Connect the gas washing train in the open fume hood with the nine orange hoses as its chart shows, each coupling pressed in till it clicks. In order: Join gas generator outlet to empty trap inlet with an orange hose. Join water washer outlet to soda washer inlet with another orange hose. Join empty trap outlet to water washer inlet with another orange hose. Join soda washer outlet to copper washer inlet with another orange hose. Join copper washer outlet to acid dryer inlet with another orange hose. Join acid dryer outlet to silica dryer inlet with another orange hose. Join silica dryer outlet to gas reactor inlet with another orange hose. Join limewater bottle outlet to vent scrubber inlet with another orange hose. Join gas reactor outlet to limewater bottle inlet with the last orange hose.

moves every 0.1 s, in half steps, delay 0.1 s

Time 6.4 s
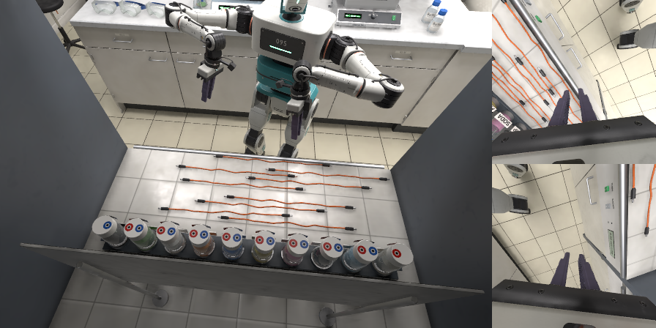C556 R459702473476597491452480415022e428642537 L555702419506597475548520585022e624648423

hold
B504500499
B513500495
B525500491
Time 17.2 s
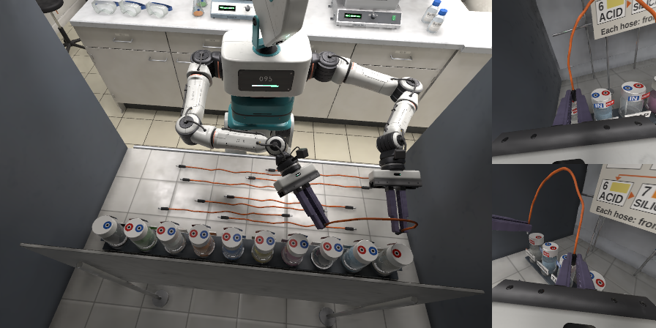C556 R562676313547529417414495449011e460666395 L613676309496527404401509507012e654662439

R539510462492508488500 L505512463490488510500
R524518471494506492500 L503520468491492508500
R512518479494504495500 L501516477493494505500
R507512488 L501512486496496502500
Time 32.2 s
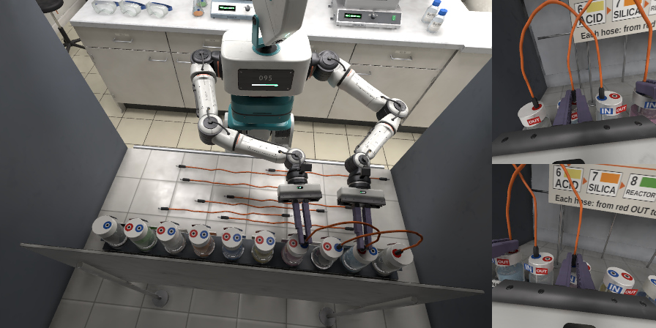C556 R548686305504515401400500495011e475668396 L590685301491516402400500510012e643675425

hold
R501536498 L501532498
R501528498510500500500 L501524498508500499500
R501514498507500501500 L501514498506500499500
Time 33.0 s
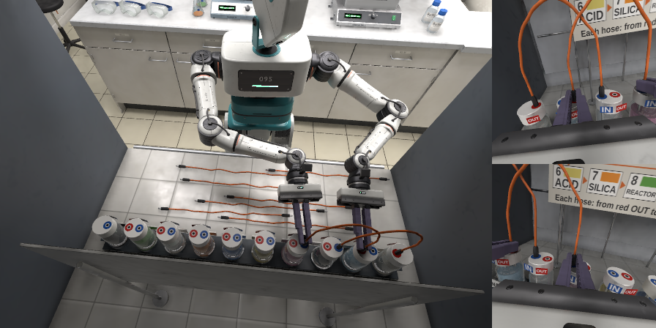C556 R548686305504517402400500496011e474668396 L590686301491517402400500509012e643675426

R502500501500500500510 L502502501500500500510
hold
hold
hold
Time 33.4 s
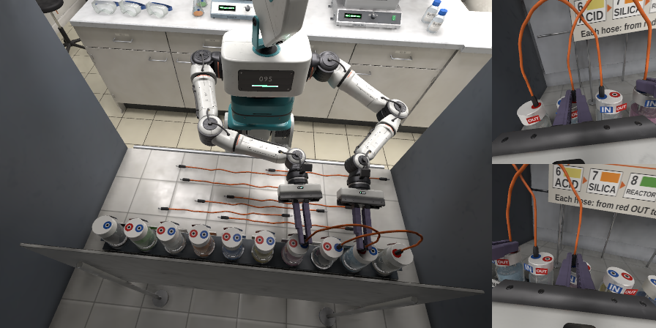C556 R548686305504517402400500496018e474668396 L590687301491517402400500510020e643675426

L500498500
R498500499
R499500504 L500498503
R498500512 L501498511
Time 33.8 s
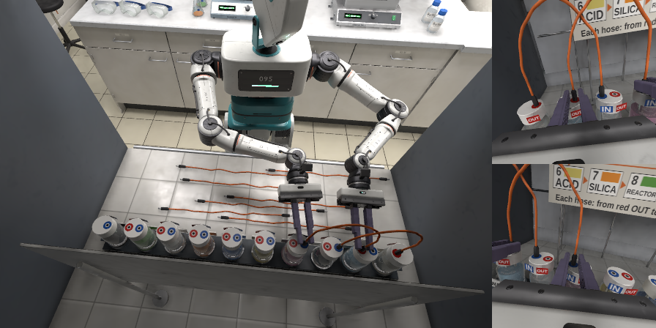C556 R548686305504517402400500496021e474668396 L590686301491517402400500510022e643675426

R496498523502498501500 L502498525501500498500
R495496537503498503500e480492496 L502498538503502497500
R488498542506496505500e467488496 L500498541505506494500
R480502540511492509500e455482494 L495502540510510490500
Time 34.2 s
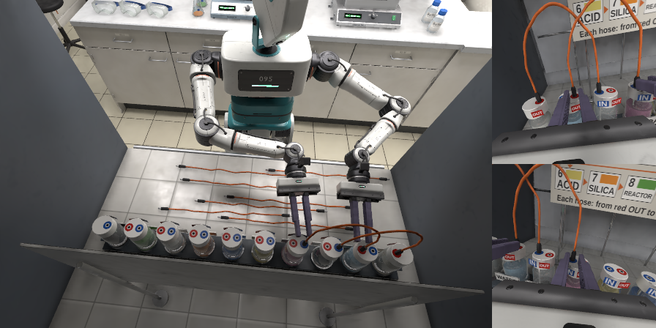C556 R547686312506519402400498494021e471667396 L590686307490518402401502511022e646674429

R468506533514488514500 L488504534514514486500
R461508528519484518500 L484508526517518480500
R458508525520482519500 L484508523519520477500
R456510525522480521500 L482510524519522477500
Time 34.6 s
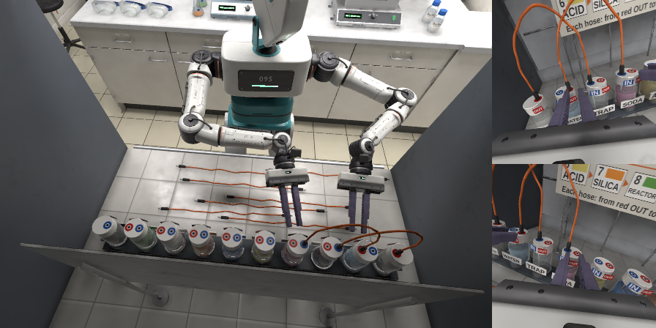C556 R540687319513531406402489483021e459663395 L588687314482531406403512522022e650668433

R456510525523480522500 L482510524519522477500e506456502
R456508525522480521500 L484510523519522477500e499460494
R456510525522480521500 L485508524522522477500
R453510526522482521500 L485510524522522477500
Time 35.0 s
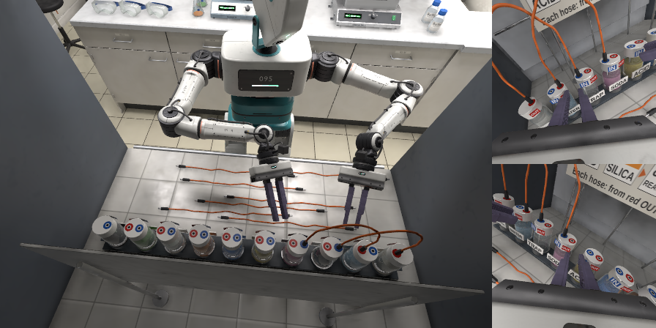C556 R530689325520548415409478466021e444657396 L584689320474547416412524540022e651659433

R454508527523482519500e455464517 L485508524519522477500
R454510527523482519500 L485510527519520477500
R454508527523480522500 L487510525520520475500
R454508527523480522500 L485508524520522475500
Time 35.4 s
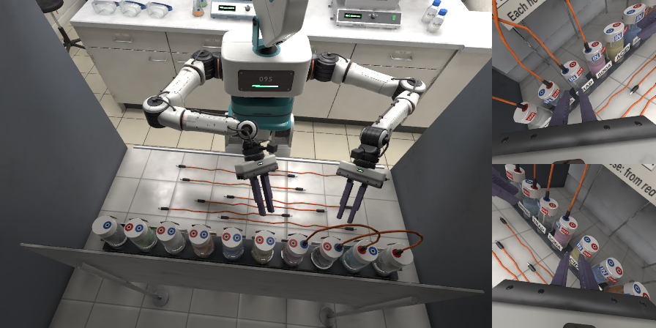C556 R520691331523565427419471449021e433650400 L581691325472564428424531557022e649654431

R451510527522482521500 L487510525521522478500
R451516527522482521500 L490514525521520478500
R451520527522480521500 L488520524519520477500
R453526526522480521500 L489526522519522477500
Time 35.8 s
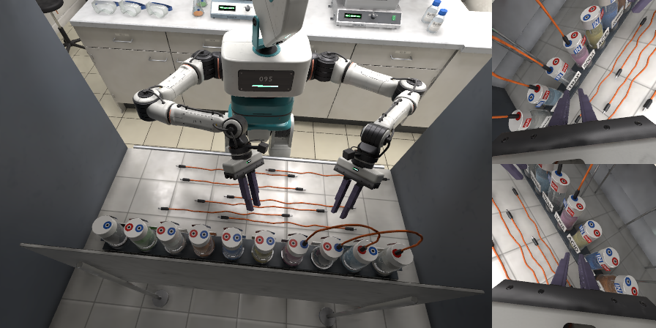C556 R510693337521579442432469433021e427646404 L578693331474578444441533574022e645651425

R451532524522480521500 L489532522519522477500
R450534526522482521500e488492508 L489534522519520477500
R448534525523482522500 L489532522519520477500
R448530525522480521500 L489532522519520477500
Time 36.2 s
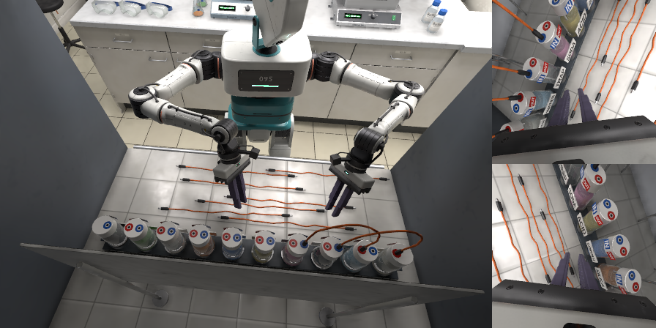C556 R499700342516590459448472419021e423645406 L575700336480589460460530586022e640648419

R450532526522480521500 L491532521519520477500
R450532526521482522500 L492532522519522477500
R448532525521482522500 L492530522519522477500
R448530525522480521500 L492530522519520477500
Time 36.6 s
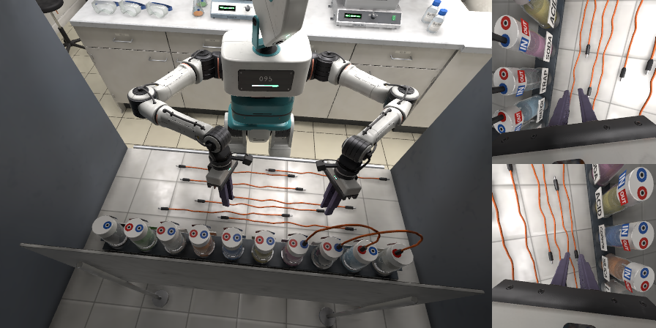C556 R488707348506597476465479409021e422646407 L573707340491597476479522595022e632647412

R448530525522480521500 L492530522519520474500
R448530525522482521500 L492530522519520474500
R450528523522482521500 L493528521518520478500e453496472
R452526520519482521500 L493524518517518480500e457498477
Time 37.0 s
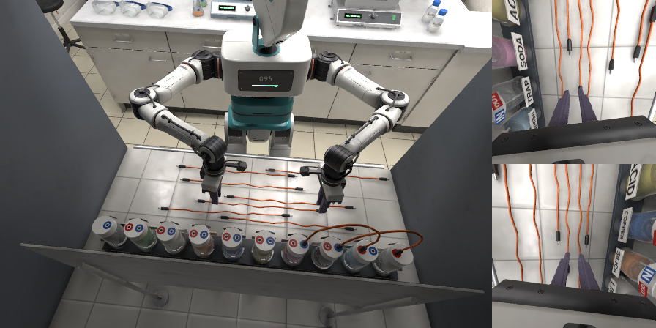C556 R476713353493599492481491402021e422647406 L572714345507599490498510599022e622647405

R462520518516486516500 L496518515514516483500e461498481
R474514512510492510500 L497514510509510489500
R485506506505496507500 L498506506505506494500
R495502503 L500504503
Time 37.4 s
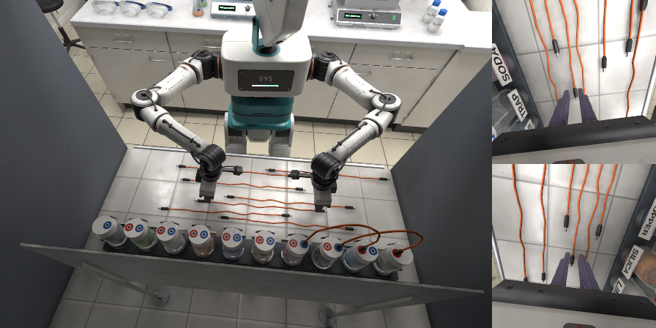C556 R469717357483599501491499400021e424648405 L570717348517599498508501600022e615646401

hold
hold
hold
R494508501 L503508500500498500500
R489516501 L507516501
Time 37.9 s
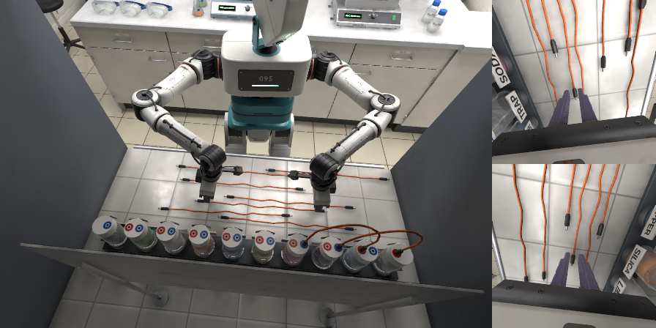C556 R468718357482598501491500400021e424648405 L571718348517598499509500600022e614646400

R480526502 L513526500500498500500
R476532504 L514530499500496500500
R479532503e485510508 L514532499
R486528501e491506505 L511528499
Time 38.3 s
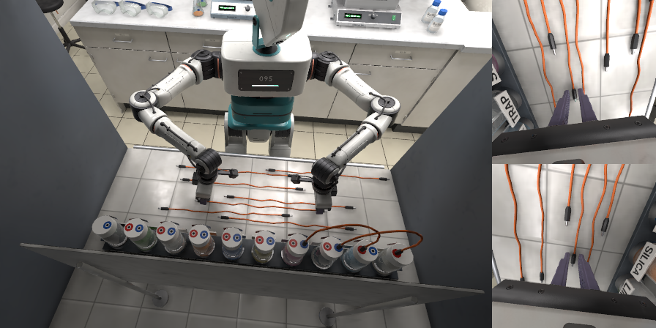C556 R464724358482598502491500400021e421651407 L573723348517598499506500600022e615649401

R492520501e496508502 L507522501
R494516501e500502500 L504514501
Re500500500 L503508500
hold
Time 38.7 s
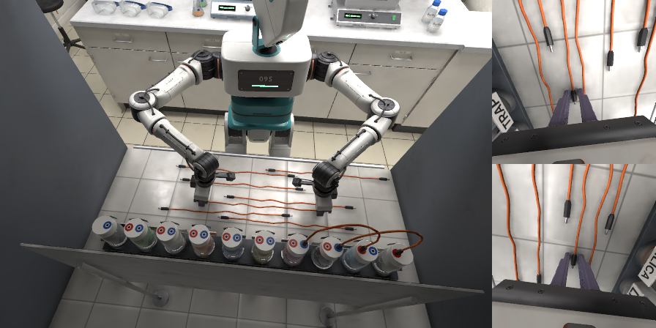C556 R462728358482598501491500400021e420652407 L575728348517598499506500600022e616651401

hold
hold
R500500500500500500479 L500502500500500500479
hold
hold
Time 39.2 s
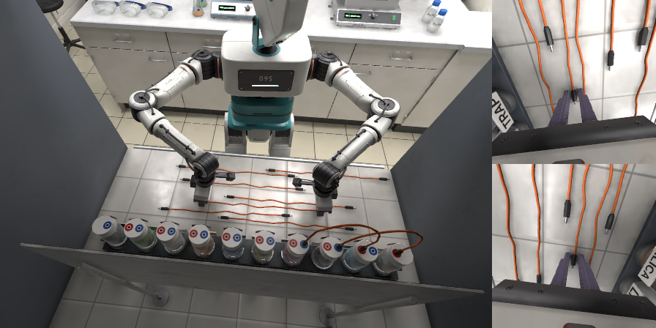C556 R462728358482598501491500400021e420652407 L575728348517598499506500600022e616651401

hold
hold
hold
hold
hold
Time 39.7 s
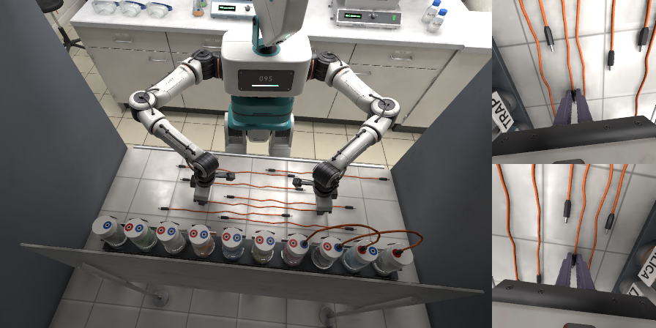C556 R462728358482598501491500400011e420652407 L575728348517598499506500600012e616651401

R501492498498500499500 L499494502499498502500
R504482498498502496500 L497482500497496503500
R508466496495506493500 L498466496494494508500
R516456493490508490500 L502456494491490511500
R529456487487510484500 L510454488487486515500
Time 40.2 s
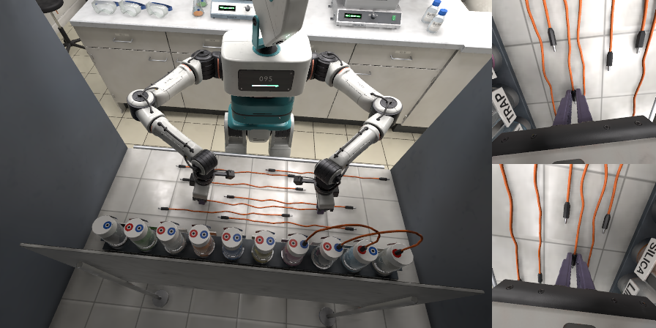C556 R463724357485599500489498401011e418650408 L575724348515599497504503600012e618650402

R538460482485512480500 L518458481483484520500
R546464476485516477500 L526466478481480523500
R551468472484516476500 L532468474481478523500e555498540
R553470471481516476500 L534470471480478525500e552496543
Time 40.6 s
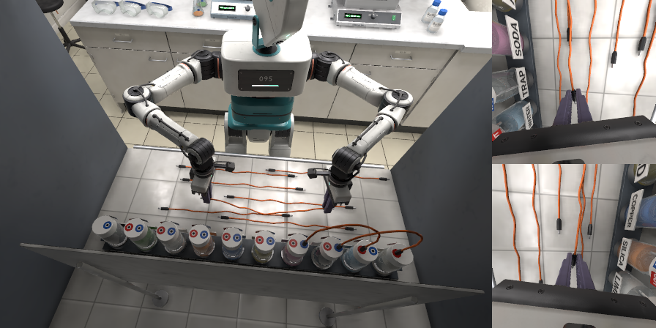C556 R471715353498599490479490403011e416649410 L578715344502599486490514598012e628648409

R553470471479516475500 L534470471480478525500
R553470471479516475500 L536470472480478525500
R551468470482516475500 L536468472480478525500
R551468472482518475500e499496502 L536468472480478525500
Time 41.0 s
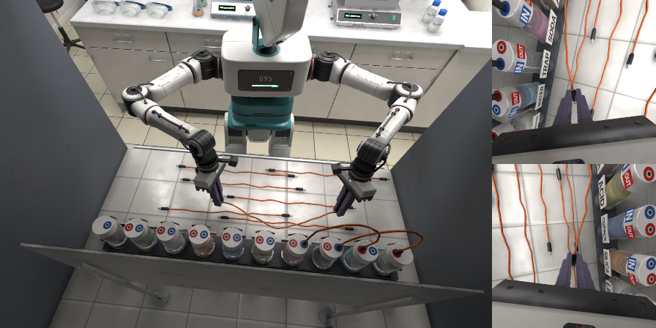C556 R482708347514596474464481409011e415649411 L586708338488595470470525592012e639649418

R551468472481518476500 L536468472480478525500
R553468471479516475500 L534468471478478523500
R554468472479516475500 L533468473478478523500
R557468475481516476500 L529466477480480525500
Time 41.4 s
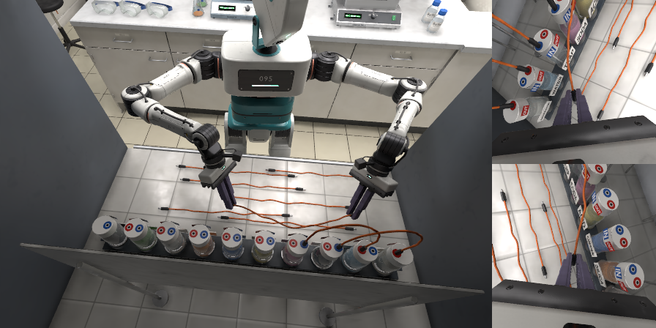C556 R494701341527587459449476417011e415649411 L594701332478585453450532580012e647651428

R562468476481516476500 L529468480480478525500
R562466476479516475500 L527468480480478525500
R563466477480516473500 L527468480480478525500
R562468479482516475500 L525468482480478525500
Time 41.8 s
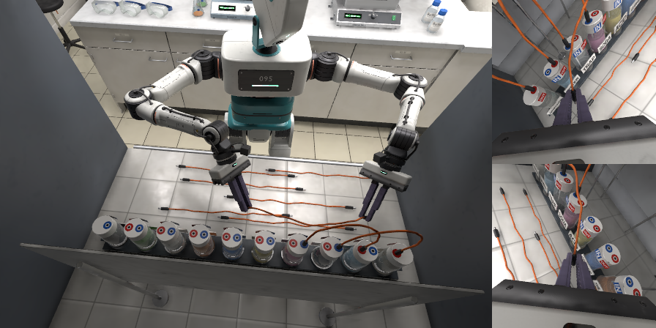C556 R507694335535574443435476428011e417651409 L600694327472572436432532566012e653654437

R565468478481516476500e529508480 L528466482478478523500
R564468475481516476500 L524468481478478523500
R569468474481516476500 L518468478480478525500
R574470468481516476500 L506470474481480523500
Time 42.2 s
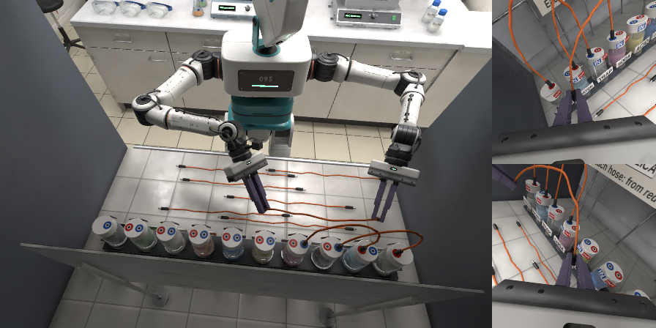C556 R521687330540558429422480440011e424653404 L606686323473555421416527548012e656656444

R582472461482516478500 L494472469481480520500
R590474457483514480500 L481474466482482519500
R594474453483514480500e600522474 L474476463483482520500e497506485
R595476451484514479500e605518480 L471476463483482520500e494500482
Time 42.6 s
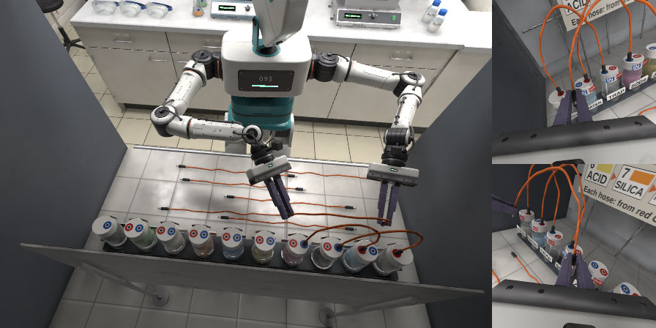C556 R539681322539542418413486452011e441660397 L605680317478539411407518531012e655658443

R591478453484514482500 L471476463483482520500
R578488456486512483500 L475486461485482518500e478536458
R564496457487510484500 L483496460486484517500
R542510459487508487500 L491508464487488513500
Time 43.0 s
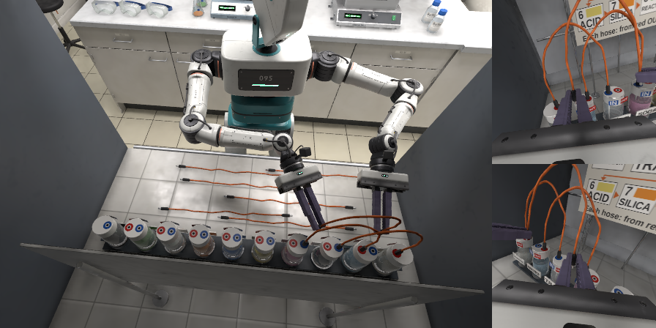C556 R559676312535527410407495462011e464664395 L599676308485526405402507517012e651661435

R522516467490506490500 L494516469491492508500
R509520476494504495500 L496518476495494506500
R503514484497504497500 L498512483496496505500
R501508493
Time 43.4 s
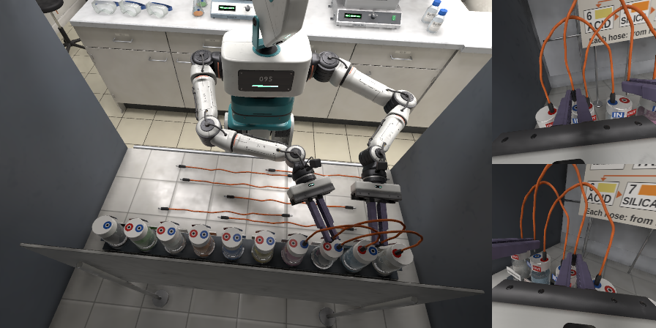C556 R565679304532518407405499467011e474669396 L597679301490518402401500510012e647668429

hold
hold
hold
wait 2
R498504499e498492499 L500506500
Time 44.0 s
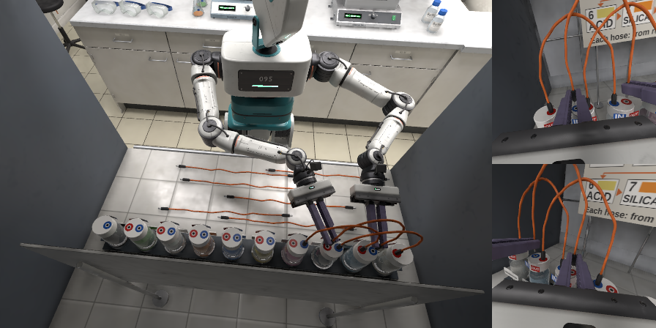C556 R565680304531518407405500468011e475670397 L598679300491517402400500510012e647669428

R498512499e497498500 L501512498
R498518499 L501518498
R498522499 L500522500
R500524500 L498522499
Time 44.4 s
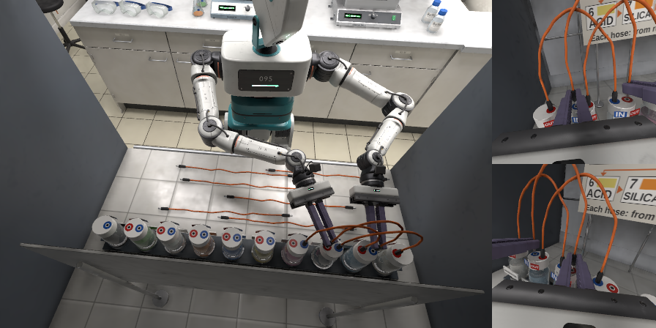C556 R565682303531517407405500468011e475670397 L598682300491517402400500509012e647670428

R500526500502500501500 L498524499501500498500
R500534497504500501500 L500528500504500498500
R500542497507500501500 L501536498506500499500
R500546497509500502500 L501540498507500501500
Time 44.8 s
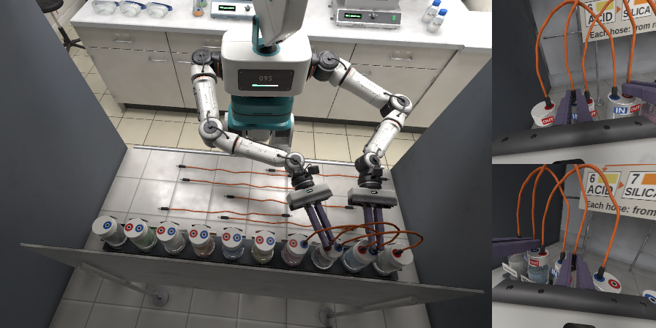C556 R565685303531516406405499468011e475673397 L597685300491516402400501510012e646672428

R501554496 L501546498
R501548496510500503500 L501546498
hold
R500538497 L500530497
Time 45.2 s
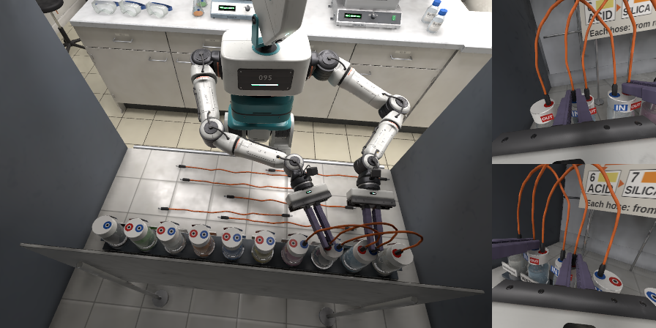C556 R565687304532515406405500468011e476675398 L598686300491515402400500509012e646674428

R500528497510500503500 L500522497508500499500
R500516497506500502500 L501512498506500499500
R501504498504500501500e500490497 L501502498502500501500
R501502498e500486497
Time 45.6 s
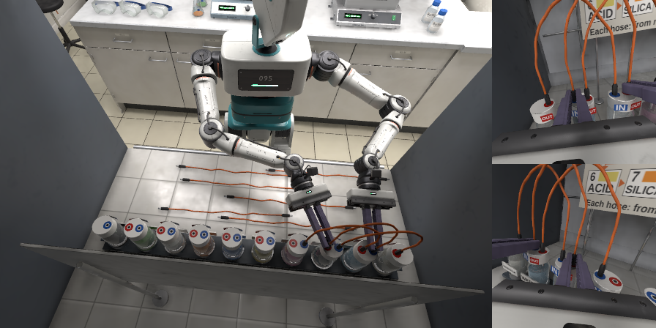C556 R565687303532516406405500468011e475674397 L598686300491517402400500509012e646673428

L500500500
R500500500
hold
R500500500500500500510 L500500500500500500510
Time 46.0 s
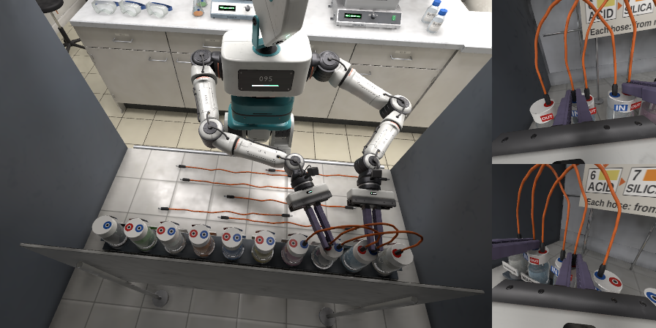C556 R565687303532517407405500468011e475673397 L598686300491517402400500509012e646673429

hold
hold
hold
hold
hold
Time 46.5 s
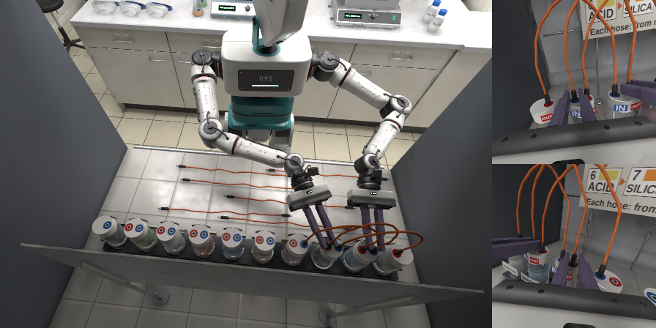C556 R565687303532517407405500468021e475673397 L598686300491517402400500509022e646673429

hold
R496500507 L501500508
R493500518 L503500518
R489498529502500501500 L503498531501502498500
R484498538503498503500 L502496541504504495500
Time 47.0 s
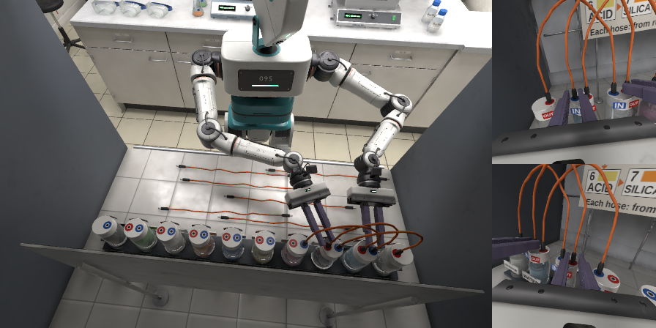C556 R564686306532517407405500468021e473673397 L598686303491517402400500509022e647673430

R477500541506494508500 L501500543508508491500
R472502540510492513500 L499502538510512488500
R469504534514488517500e447466492 L497506532515516482500
R466508529518486522500 L495508525518520478500
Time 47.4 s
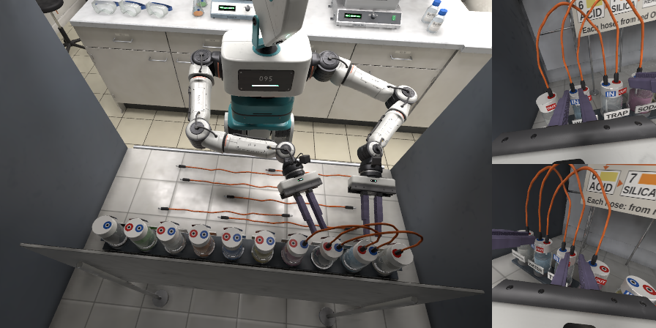C556 R559687315535525410407495463021e464672396 L598686312486524404402507517022e652668437

R464510528519484524500 L495508522519522477500
R466510529519484524500 L495510525519522477500
R464510530519484524500e478476498 L498510524522520477500e503460505
R463510529519484524500e461458504 L498510524522520477500
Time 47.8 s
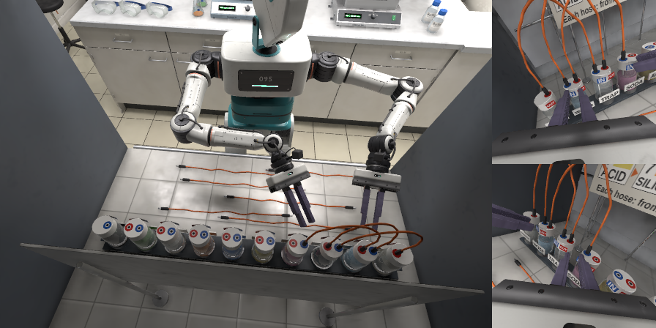C556 R551688321538543418414485451021e453663395 L597688317477541412408520534022e654660440

R463510529519484521500e462446505 L495508525519522477500e498482499
R461506528518484522500 L495510527519522477500
R462510531519484524500 L497512526520522475500
R462508531519484524500 L497508526520522475500
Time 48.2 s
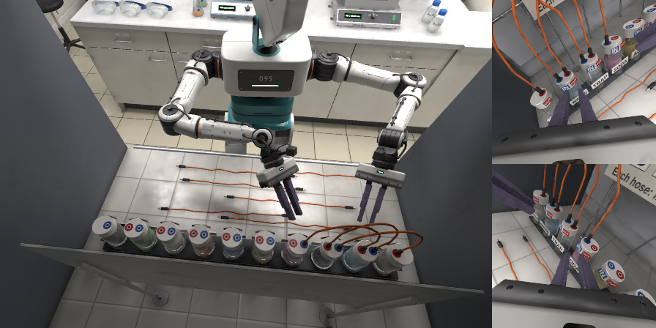C556 R543690328539560430424478439021e445655396 L597690323472558423419529551022e654655439

R462508531519484524500 L498508527519522477500e492480485
R462508531518486522500 L500508526519522477500e492478485
R462512531518486522500 L500512526519522477500
R460520529521484522500 L501518527522520477500
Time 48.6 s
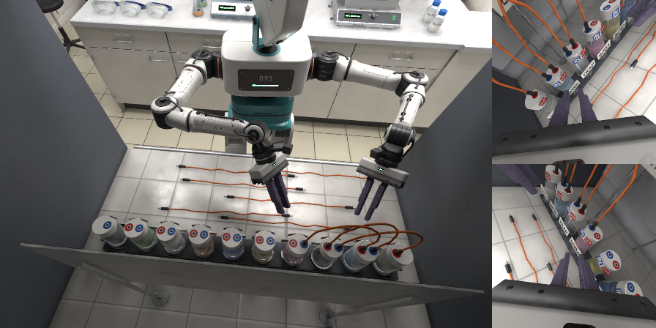C556 R534692335535575444436475427021e441648398 L596692328472573437435534568022e652651436

R460524529521484522500 L501524527520520475500
R459528531519484524500 L502528525519522477500
R459530531519484524500 L502532525519522477500
R459532531518486522500 L502532525519520477500
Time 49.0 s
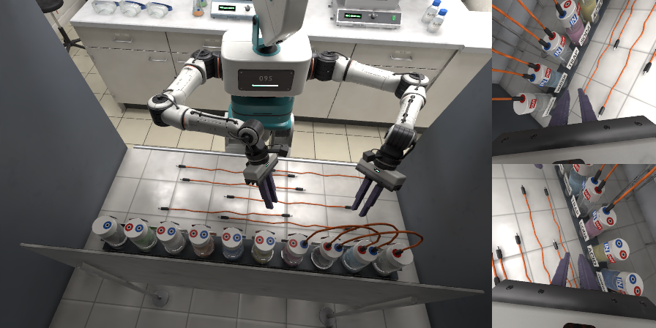C556 R525697341526588460450477417021e439646399 L596697334477586454453532582022e649649431

R457534530518486522500 L503532528519520477500
R456532531519484524500 L503532528519520477500
R459532531519484524500 L504532527519520477500
R459532531518484522500e510494498 L505532525520522475500
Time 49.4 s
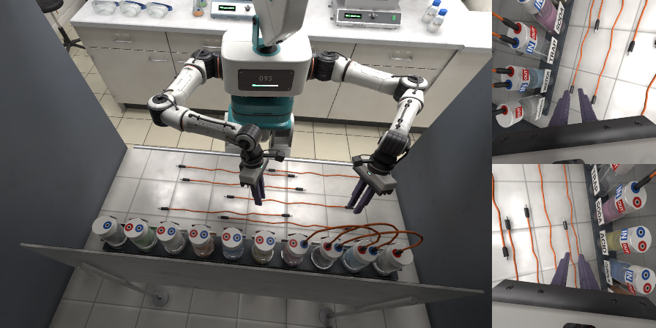C556 R516704348515596475464481409021e439647399 L597704340487594469472526592022e645648426

R457532530516486524500 L505532525520522475500
R457528530516486524500 L504528527519520477500e475488474
R456528531519484524500 L505528528519520477500
R457528530519484524500 L505528525519520477500
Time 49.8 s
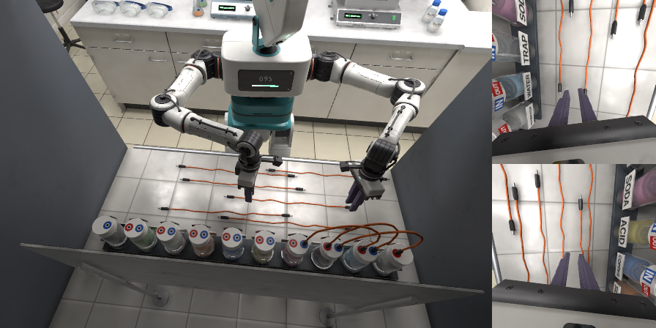C556 R507711355500599488478488403021e441646398 L598711346500599485491515598022e640646419

R460526526516486521500 L505528522518520478500
R464524525513488519500 L503524521515518482500
R473518520511490515500 L502516517511512486500
R483510512508494509500 L502510510508508491500
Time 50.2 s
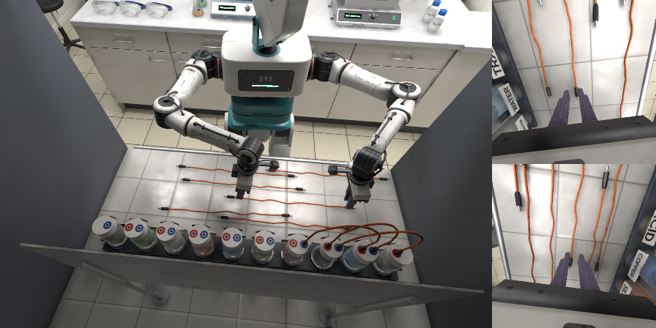C556 R498717361485599499489498401021e442648398 L599716351514599497507502600022e635646414

L502506504
R497502503502500501500
hold
R500500500
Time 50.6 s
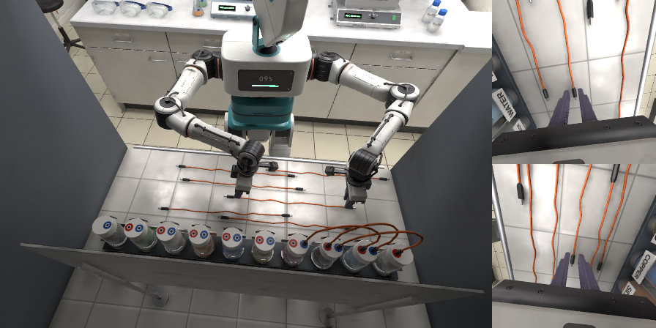C556 R497718362483598502491500400021e443648397 L599717352517599498509500600022e633646413

R498502499
R494508501 L503508500
R489516501 L507516498
R480524502 L511526499
R476530504 L513532500
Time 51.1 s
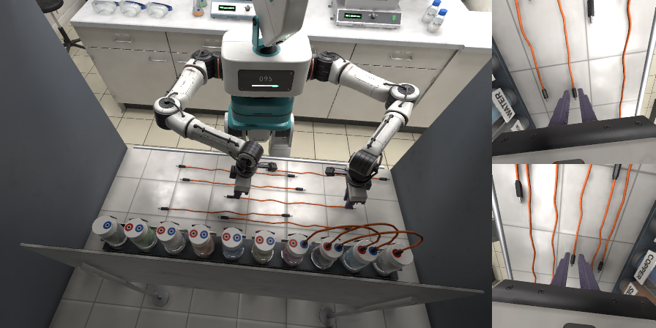C556 R496719362482598502491500400021e442649397 L600719352517599498509500600022e633647413

R480532502 L511532499
R486528501 L510528498
R490522500 L508522499
R494516501e496498502 L506514499
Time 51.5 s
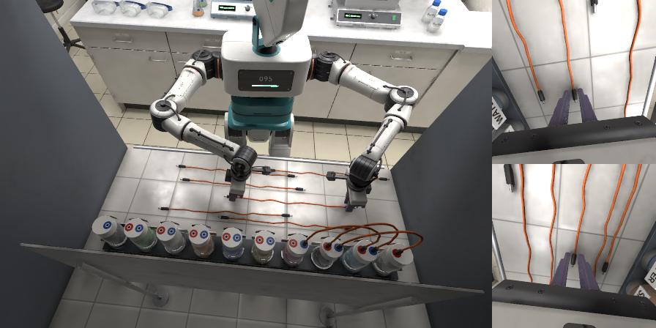C556 R491726362483598502491500400021e438652398 L602726351517599499509500600022e634650413

Re500496500 L503508500
hold
hold
hold
